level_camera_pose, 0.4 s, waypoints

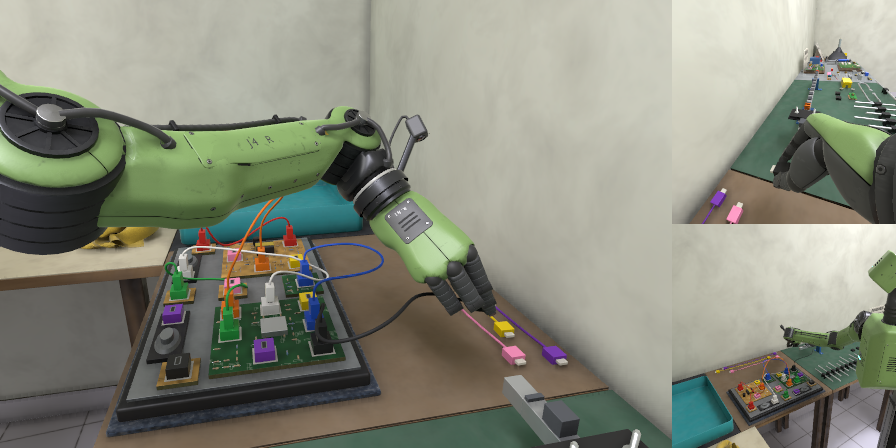R 151 231 430, 56 81 16, 23 3 -97, 7, tips 12 30 126, 15 61 127, 7 44 73, -10 40 64. Base. Camera 359, 0 32 95, 100 1 0
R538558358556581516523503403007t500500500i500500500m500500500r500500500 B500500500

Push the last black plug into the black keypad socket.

R538575358556581516523503403000t502510498i501491498
